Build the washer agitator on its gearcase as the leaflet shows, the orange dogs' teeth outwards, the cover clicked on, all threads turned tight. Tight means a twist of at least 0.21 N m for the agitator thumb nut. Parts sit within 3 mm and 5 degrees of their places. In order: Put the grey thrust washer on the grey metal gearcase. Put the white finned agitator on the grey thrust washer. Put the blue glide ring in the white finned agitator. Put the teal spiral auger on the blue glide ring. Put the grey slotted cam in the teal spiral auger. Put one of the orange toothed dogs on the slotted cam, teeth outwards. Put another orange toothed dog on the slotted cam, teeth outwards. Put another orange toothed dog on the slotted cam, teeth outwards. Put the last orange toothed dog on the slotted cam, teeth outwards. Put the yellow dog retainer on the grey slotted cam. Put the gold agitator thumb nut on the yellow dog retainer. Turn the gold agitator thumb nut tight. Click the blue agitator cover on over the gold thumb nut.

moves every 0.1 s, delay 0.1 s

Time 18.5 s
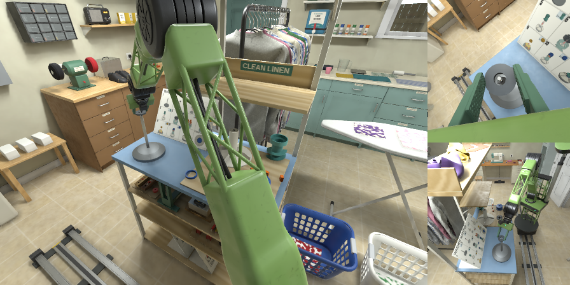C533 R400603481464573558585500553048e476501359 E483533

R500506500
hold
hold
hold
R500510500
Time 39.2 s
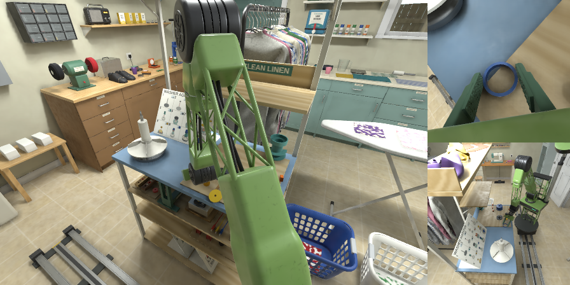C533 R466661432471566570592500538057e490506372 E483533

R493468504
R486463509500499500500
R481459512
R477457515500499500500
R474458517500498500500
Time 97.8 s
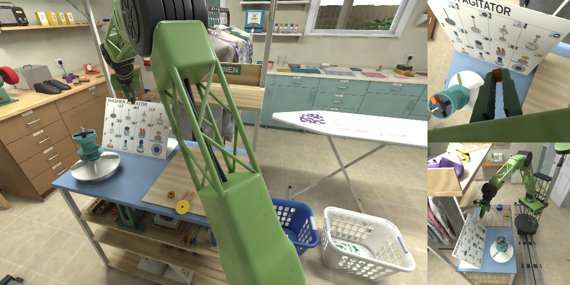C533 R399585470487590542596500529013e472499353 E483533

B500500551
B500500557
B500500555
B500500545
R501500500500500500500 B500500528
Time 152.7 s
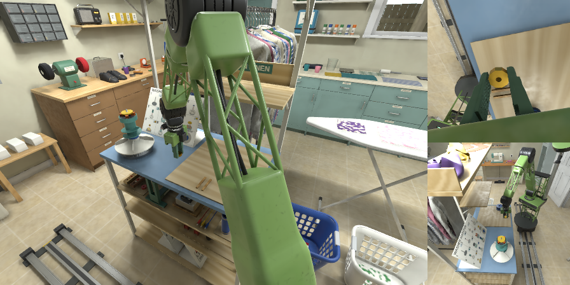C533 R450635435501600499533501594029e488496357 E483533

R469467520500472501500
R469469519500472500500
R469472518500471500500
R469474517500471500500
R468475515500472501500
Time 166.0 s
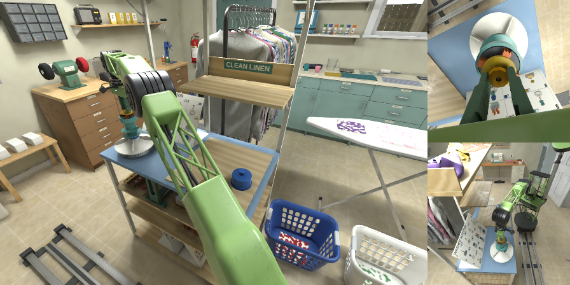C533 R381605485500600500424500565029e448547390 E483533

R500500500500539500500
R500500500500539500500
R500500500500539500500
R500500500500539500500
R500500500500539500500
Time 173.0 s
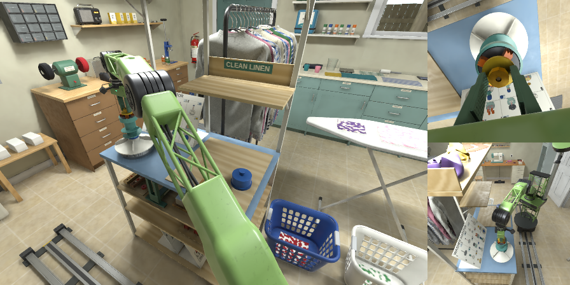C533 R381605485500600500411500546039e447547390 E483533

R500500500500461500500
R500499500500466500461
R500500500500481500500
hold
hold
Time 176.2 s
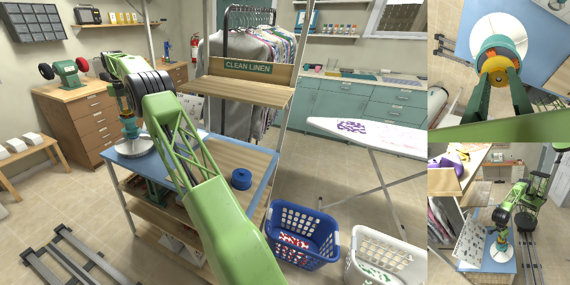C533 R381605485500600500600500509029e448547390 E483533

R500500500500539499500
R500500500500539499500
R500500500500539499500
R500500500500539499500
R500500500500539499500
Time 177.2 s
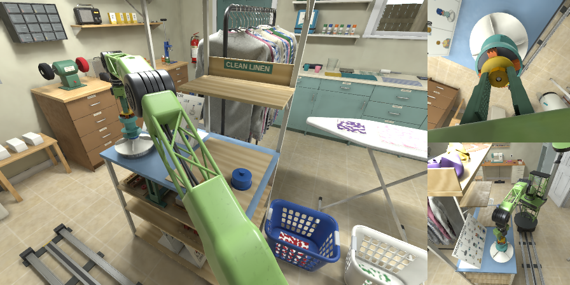C533 R381605485500600500515500401029e448546390 E483533

R500500500500539499500
R500500500500539500500
R500500500500539500500
R500500500500529500500
R500500500500513500510
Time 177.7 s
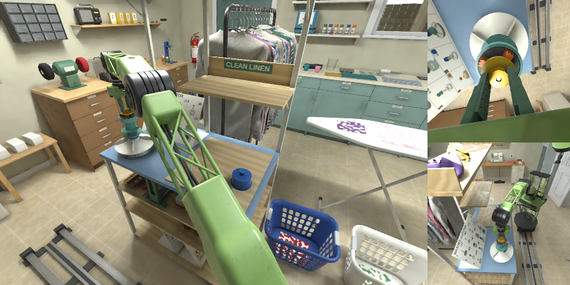C533 R381606485500600500439500421029e448546390 E483533

hold
hold
hold
hold
R500500500500489500500
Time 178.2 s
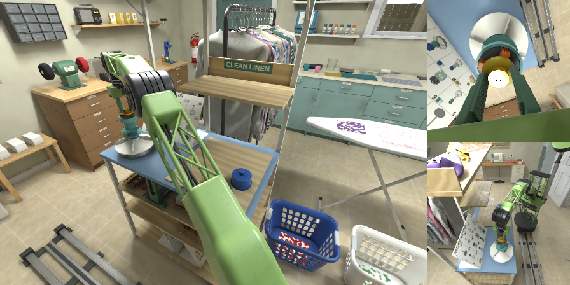C533 R381606485500600500434500425039e448546390 E483533

R500500500500473500500
R500500500500463500500
R500500500500461500500
R500500500500461500500
R500500500500461500500
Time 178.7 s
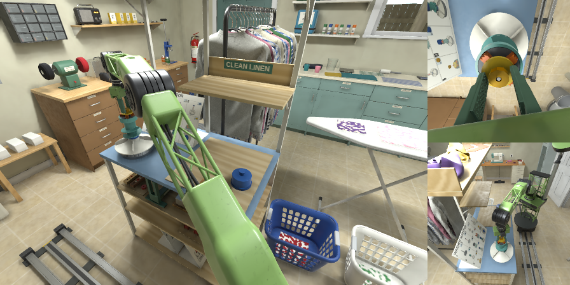C533 R381606485500600500493500400039e448546390 E483533

R500500500500461500500
R500500500500461499500
R500500500500461499500
R500500500499461500500
R501500500499461500500
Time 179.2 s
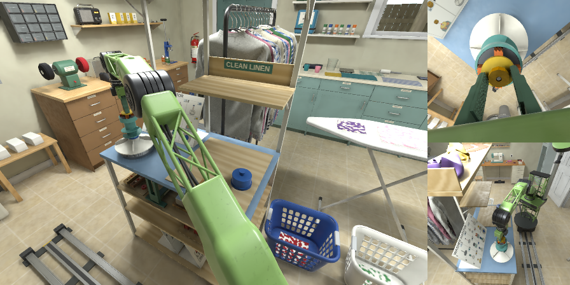C533 R381606484501600500558500418039e447547390 E483533

R500500500500461500500
R499500500500461500500
R500500500500461500500
R500501501500461500500
R500499500500461500500
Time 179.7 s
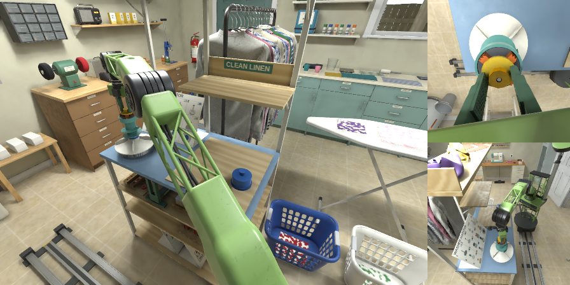C533 R381606485501600500598499480039e447547390 E483533

R500500500499461500500
R500500500499461500500
R500500500500461500500
R500500500500461500500
R500499500500461500500
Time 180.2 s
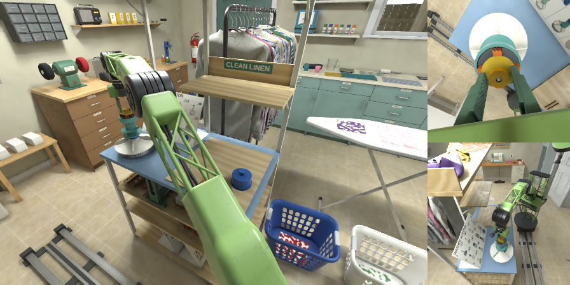C533 R381606485501600500585500553039e447547390 E483533

R500500500500461500500
R500500499500461500500
R500500500500461500500
R500500500500461500500
R500500500500461500500
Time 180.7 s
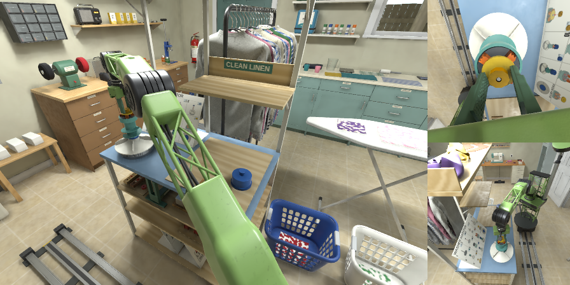C533 R381605485500600500526500597039e448546390 E483533

R500500500499461500500
R500501500499461500500
R500500500500461500500
R500499500500461500500
R500500500500461500500
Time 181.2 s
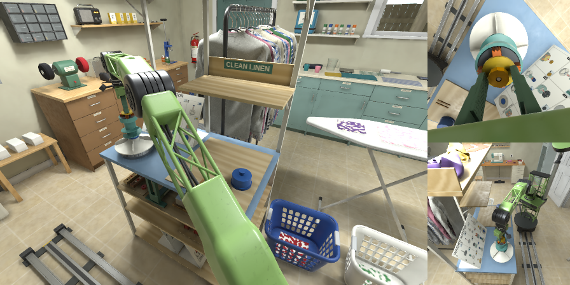C533 R381605485500600500453500588039e448547390 E483533

R500501500500461500500
R500499500500461500500
R500500500500461500500
R500501500500461500500
R500499500500461500500
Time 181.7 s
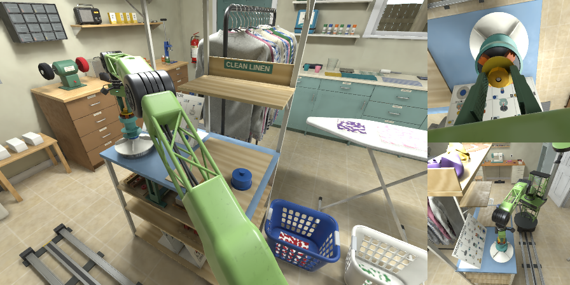C533 R381606484501600500405501532039e448547390 E483533

R500500500500466500461
R500500500500481500500
hold
hold
hold
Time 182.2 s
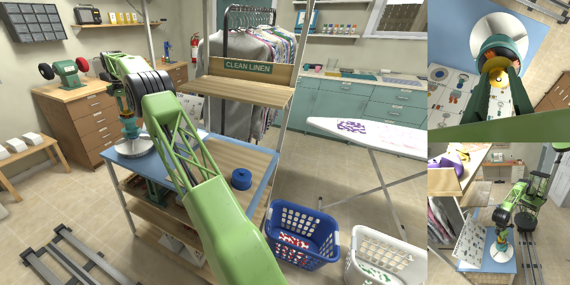C533 R381606485501600500400501493029e448547390 E483533

hold
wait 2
R500500500500517500500
R500500500500533500500
R500500500500539500500
R500500500500539500500
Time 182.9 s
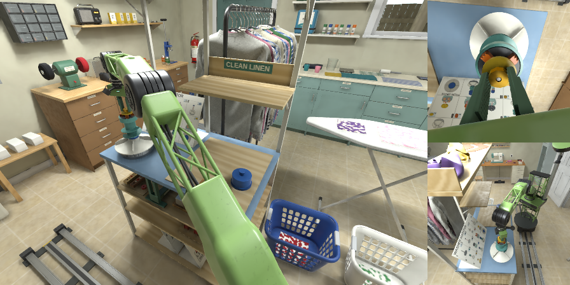C533 R381606484501600500403501525029e448547390 E483533

R500500500500539500500
R500500500500539500500
R500500500500539500500
R500500500501539500500
R500500500501539500500
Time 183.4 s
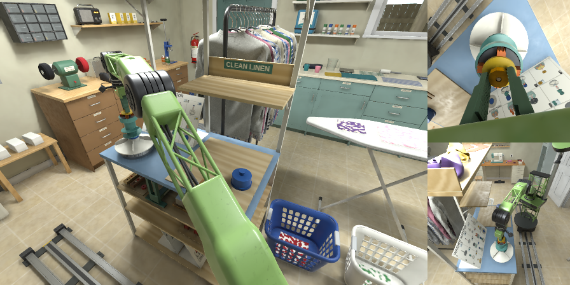C533 R381606484500600500453500588029e448547390 E483533

R500500500501539500500
R500500500501539500500
R500500500501539500500
R500500500501539500500
R500500500501540500500
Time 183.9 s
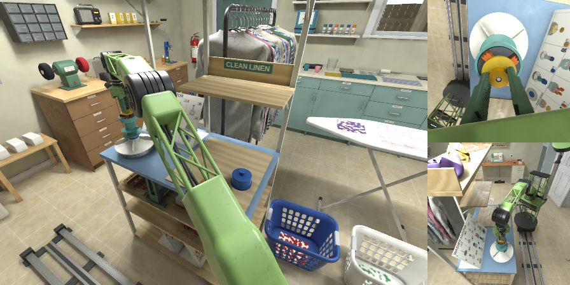C533 R381606484500600500519500598029e448547390 E483533

R500500500501540499500
R500500500501539499500
R500500500501539500500
R500500500501539499500
R500500500500539499500
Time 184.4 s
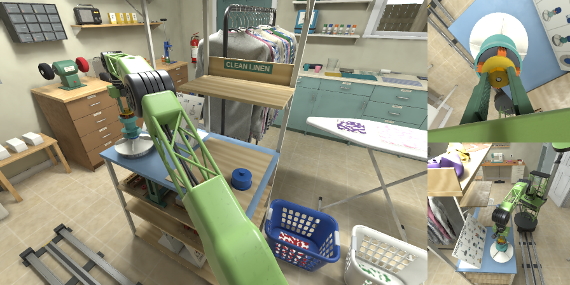C533 R381606485500600500581500558029e448547390 E483533

R500500500500539499500
R500500500500539499500
R500500500500539499500
R500500500500539499500
R500500500500539499500
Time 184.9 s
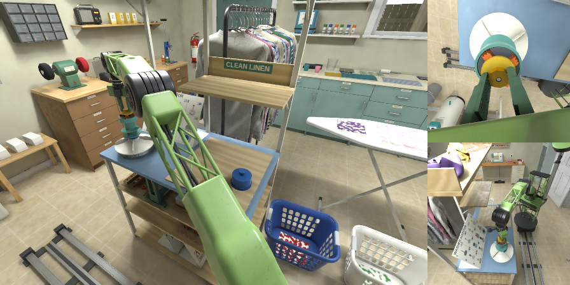C533 R381606485500600500599500487029e448547390 E483533

R500500500500539499500
R500500500500539499500
R500500500500539499500
R500500500500539499500
R500500500500539499500
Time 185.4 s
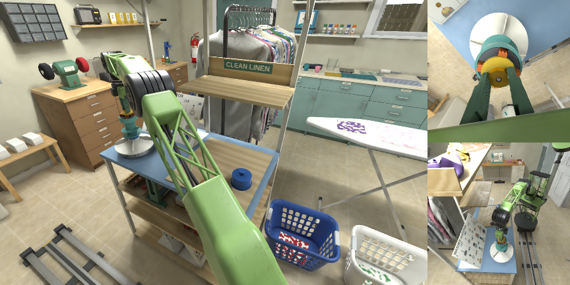C533 R381606485500600500563500422029e448546390 E483533

R500500500500539499500
R500500500500539499500
R500500500500539500500
R500500500500539500500
R500500500500539500500
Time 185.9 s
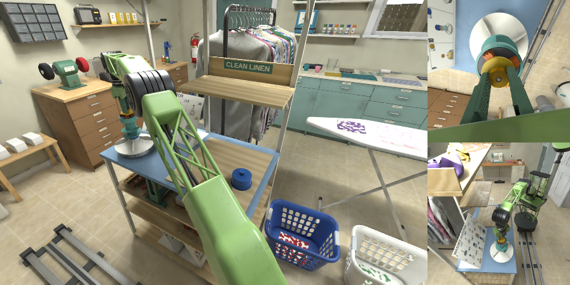C533 R381606485500600500493500400029e448546390 E483533

R500500500500539500500
R500500500500539500500
R500500500500529500500
R500500500500513500510
hold
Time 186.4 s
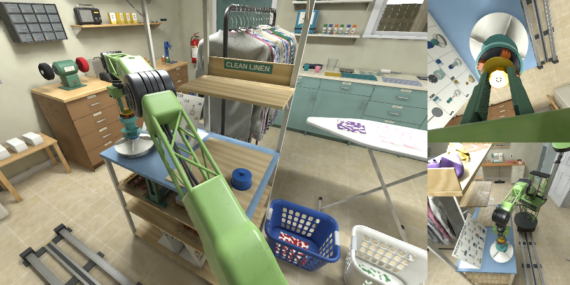C533 R381606485500600500435500424029e448546390 E483533

hold
hold
hold
R500500500500489500500
R500500500500473500500
R500500500500464500500
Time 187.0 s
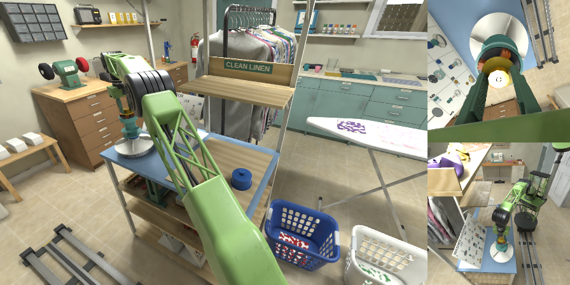C533 R381606485500600500440500420039e448546390 E483533

R500500500500461500500
R500500500500461500500
R500500500500461500500
R500500500500461500500
R500500500500461500500
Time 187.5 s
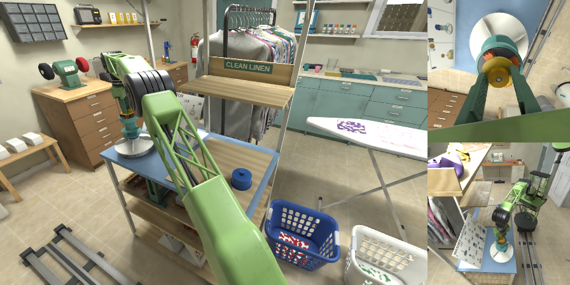C533 R381606485500600500509500400039e448546390 E483533

R500500500500461500500
R500500500500461499500
R500500500500461499500
R500500500499461500500
R500500500499461500500
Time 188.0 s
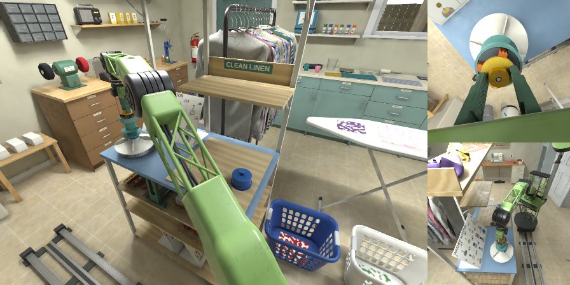C533 R381606485501600500575500433039e448546390 E483533

R500501500500461500500
R499500500500461500500
R500499500500461500500
R500501500500461500500
R501499500500461500500
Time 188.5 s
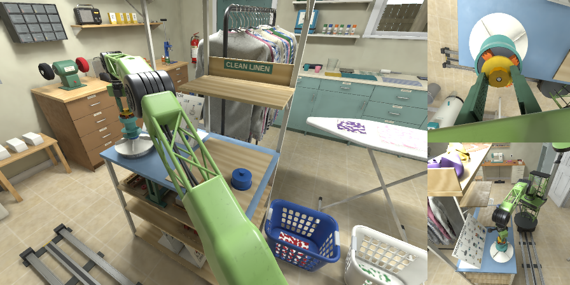C533 R381606485501600500600499503039e447547390 E483533

R500500500500461500500
R500501500499461500500
R500500500499461500500
R500500501500461500500
R500499500500461500500
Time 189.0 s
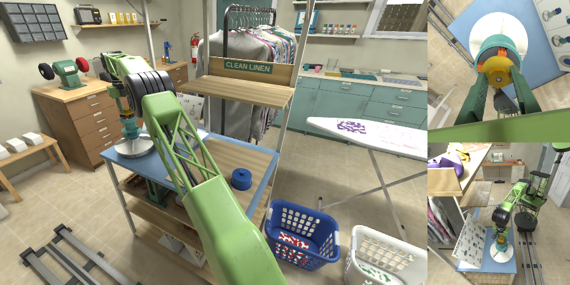C533 R381606485500600500566500576039e448547390 E483533

R500499499500461500500
R500501500500461500500
R500500500500461500500
R500500500500461500500
R500500500500461500500
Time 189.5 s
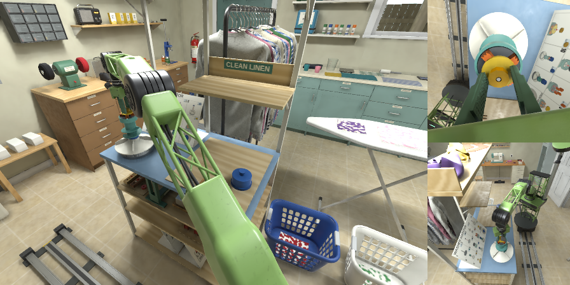C533 R381606485500600500496500600039e448547390 E483533

R500500500500461500500
R500500500500461500500
R500500500500461500500
R500500500500461500500
R500501500500461500500
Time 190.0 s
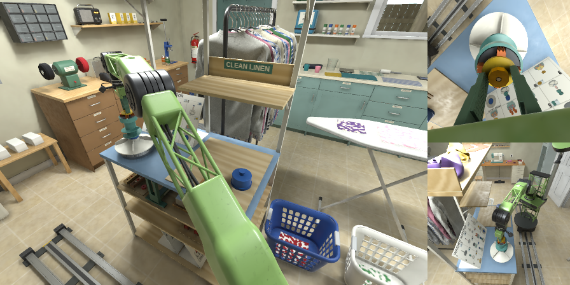C533 R381606485500600500434500575039e448546390 E483533

R500500500500461500500
R500499500500461500500
R500500500500461500500
R500500500500466500461
R500500500500481500500
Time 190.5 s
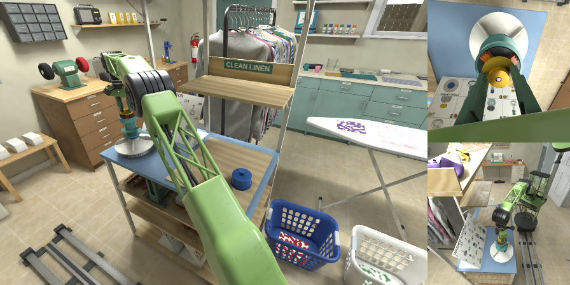C533 R381606485500600500400500509039e448546390 E483533

hold
hold
hold
hold
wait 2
R500500500500516500500
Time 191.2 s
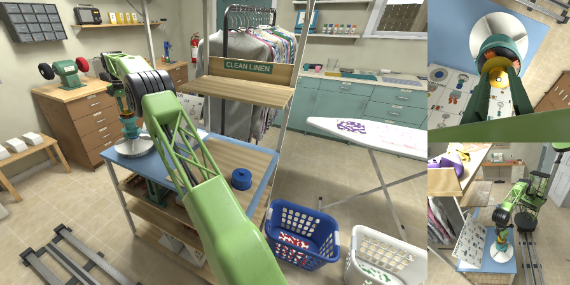C533 R381606485500600500400500493029e448546390 E483533

R500500500500533500500
R500500500500539500500
R500500500500539500500
R500500500500539500500
R500500500500539500500
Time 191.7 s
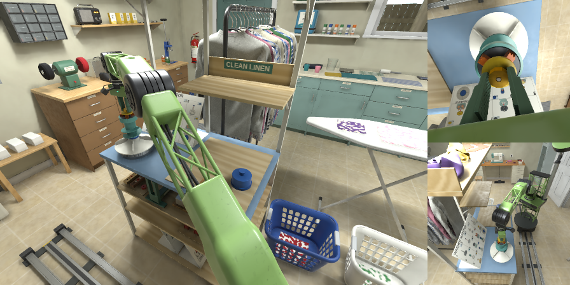C533 R381606485500600500411500546029e448546390 E483533

R500500500500539500500
R500500500500539500500
R500500500500539500500
R500500500500539500500
R500500500500539500500
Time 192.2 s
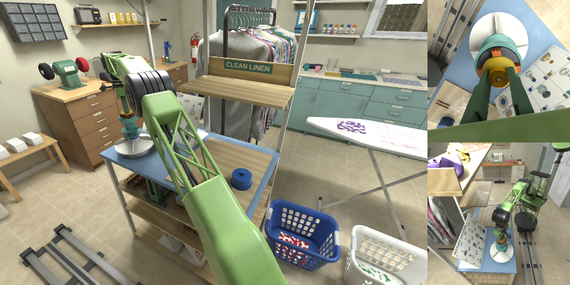C533 R381606485500600500467500594029e448547390 E483533

R500500500500539500500
R500499500500539500500
R500499500500539500500
R500499500500539500500
R500499500500539500500
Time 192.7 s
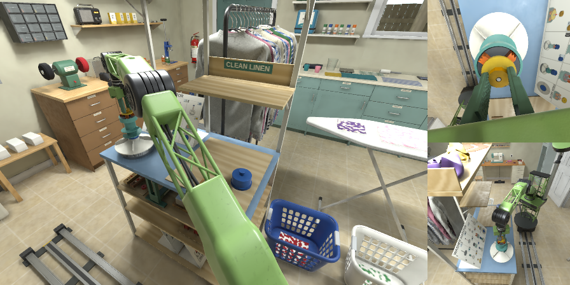C533 R381606484500600500540500592029e448546390 E483533

R500499500500540500500
R500499500500540499500
R500499500500539499500
R500499500500539500500
R500499500501539500500
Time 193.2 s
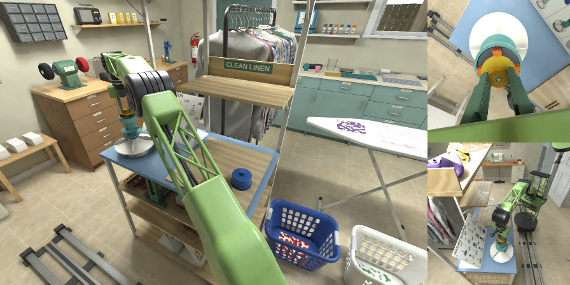C533 R381606484500600500592500539029e448547390 E483533

R500499500500539499500
R500499500500539499500
R500499500500540500500
R500499500500540499500
R500499500500539499500
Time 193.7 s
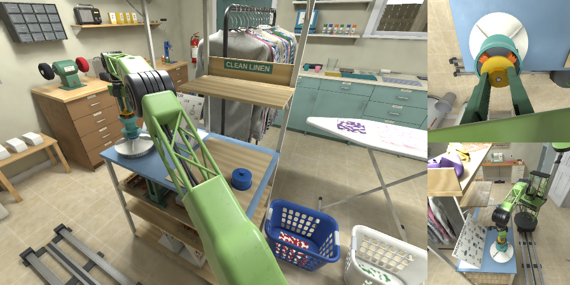C533 R381606484500600500594500466029e448546390 E483533

R500499500500539499500
R500499500500540499500
R500499500500540499500
R500499500500540500500
R500499500500540500500
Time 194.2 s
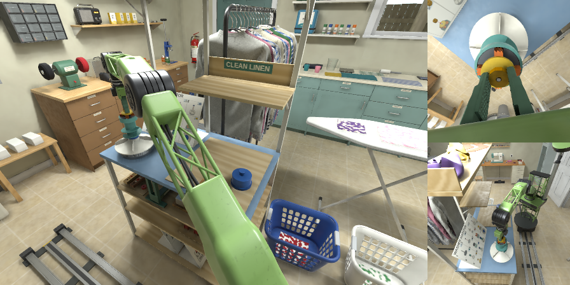C533 R381606484500600500546500411029e448547390 E483533

R500499500500537500500
R500499500500523500500
R500499500500509499500
hold
hold
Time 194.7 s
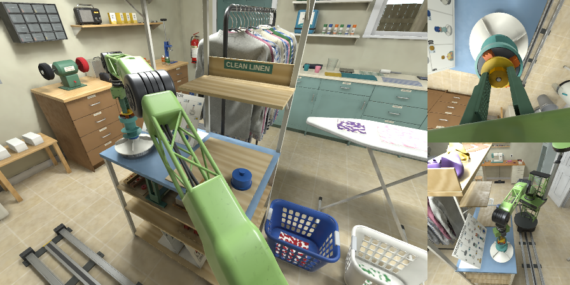C533 R381606485500600500498500400029e448547390 E483533

R500499500500501500512
hold
hold
hold
R500499500
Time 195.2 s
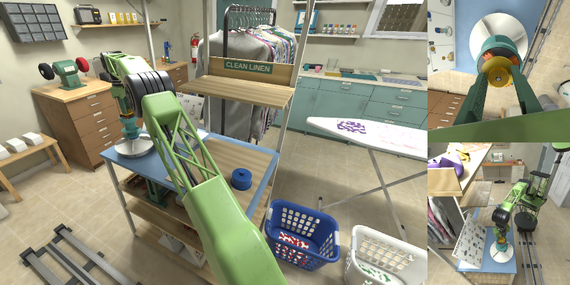C533 R381606485501600500497500400041e447547390 E483533

R501490499
R505481498500499500504
R519483491500495500500
R532490483500492500506
R541493477500490500500
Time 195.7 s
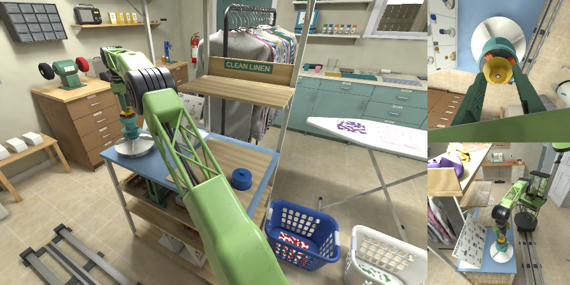C533 R385601483501600500500500400045e451541388 E483533

R544497476500489500504
R546499476500488500500
R546499475500487500504
R546501475500486500500
R547502476499485500505
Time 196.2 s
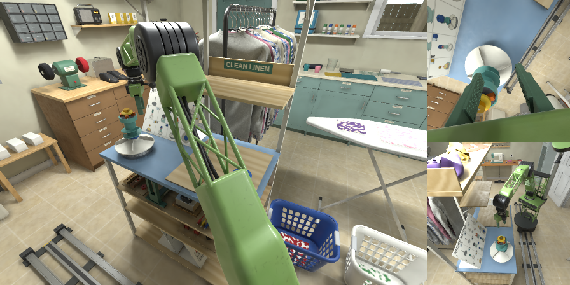C533 R412599468500600500524500403057e472510370 E483533

R546502476499485499500
R546503477500485499504
R546504476500484500500
R546506477499484500504
R546508477499484500500
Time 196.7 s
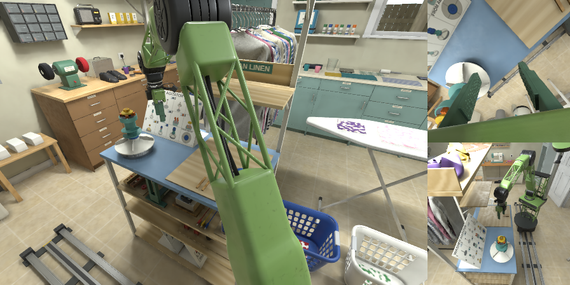C533 R435601456500600501550500413066e485498360 E483533

R546509477500484500505
R546510477500483499500
R545513478499482499504
R544515479499482500500
R545516479500483500504
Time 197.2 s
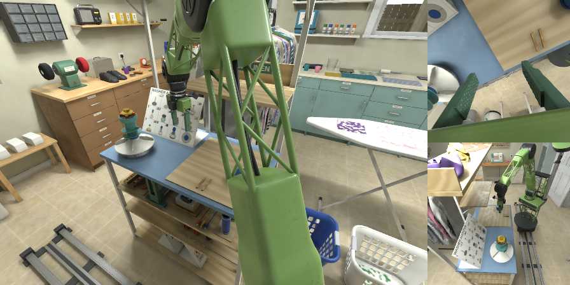C533 R460607444500600500575500434080e499489350 E483533

R544518480500483499500
R543521481500483499505
R542524482499484500500
R541525482499484500506
R541526483500483500500
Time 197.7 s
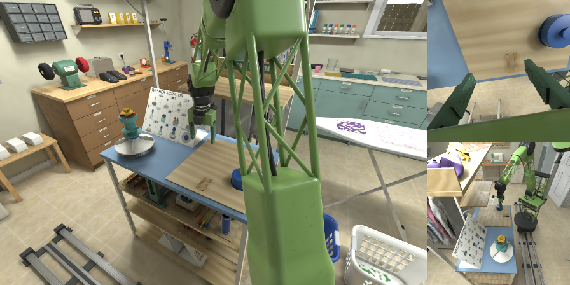C533 R484618433500600500592500462089e510484345 E483533

R542526483500482499506
R542525483500482499500
R542525483500482500500
R543524483500487500500
R543523485500494499503
